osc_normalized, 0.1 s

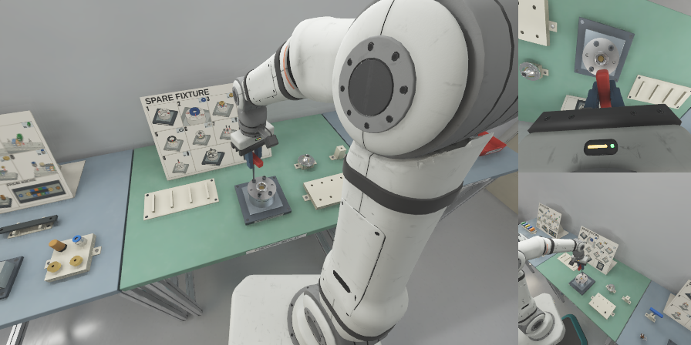R 444 165 1020, -1 0 -100, -59 81 0, 17. Camera 2 150 1489, 65 0 -76, 0 -100 0

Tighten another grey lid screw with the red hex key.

[0.003, -0.006, 0.003, 0.013, 0.001, 0.341, 0.99]
